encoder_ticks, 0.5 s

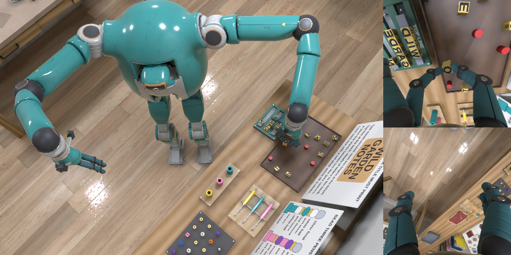R joints 98 56 -59 74 -84 110 132, 529 -228 339, 0 0 -100, 0 100 0, 126, tips 0 -75 146, 12 74 147, -12 74 147. L joints 32 100 -47 103 -84 65 49, 336 511 65, -2 -2 -100, 82 57 -2, 57, tips 0 15 145, 12 -104 128, -12 -13 148. Torso joints 484. Base. Camera 910 274 1361, -45 -11 -89, 0 99 -12
3168,2682,1377,2889,1092,3298,3548,126,0,-75,146,12,74,147,-12,74,147,2413,3182,1508,3222,1096,2790,2609,57,0,15,145,12,-104,128,-12,-13,148,484,0,0,2048

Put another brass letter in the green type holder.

3168,2681,1376,2889,1092,3298,3548,126,0,-75,146,12,74,147,-12,74,147,2288,3399,1455,3572,932,2543,2784,42,0,11,143,12,-103,128,-12,-6,144,484,0,0,2048
